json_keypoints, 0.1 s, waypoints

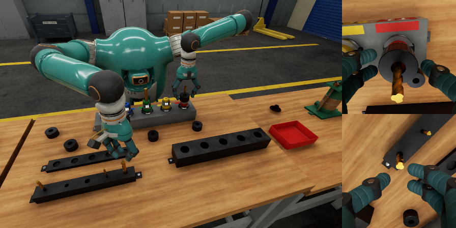R 628 -105 127, 0 0 -100, -69 -72 0, 21, tips 0 -19 146, 12 19 147, -12 18 147. L 352 190 126, 1 0 -100, 13 99 0, 54, tips 0 36 145, 12 -35 146, -12 -35 147. Base. Camera 969 -61 549, -74 22 -63, 26 96 3
{"right": {"points": [627.6, -104.6, 247.4, 641.8, -89.9, 127.4, 613.7, -119.2, 127.4], "thumb": [0.0, -19.4, 145.6], "index": [11.5, 18.6, 146.7], "middle": [-11.5, 17.8, 146.5]}, "left": {"points": [350.6, 189.6, 246.4, 356.2, 226.4, 126.6, 346.9, 153.2, 126.3], "thumb": [0.0, 36.0, 145.0], "index": [11.5, -34.9, 146.4], "middle": [-11.5, -34.7, 146.8]}, "base": [0.0, 0.0, 0.000]}

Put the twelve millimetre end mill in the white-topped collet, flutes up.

{"right": {"points": [627.9, -103.8, 217.4, 641.3, -90.2, 97.3, 614.1, -118.7, 97.5], "thumb": [0.0, -18.4, 145.6], "index": [11.5, 18.5, 146.8], "middle": [-11.5, 17.7, 146.1]}, "left": {"points": [351.2, 189.8, 246.7, 357.2, 226.7, 126.8, 347.2, 153.4, 126.5], "thumb": [0.0, 36.6, 145.0], "index": [11.5, -35.4, 146.5], "middle": [-11.5, -35.1, 146.8]}, "base": [0.6, -0.6, 0.000]}
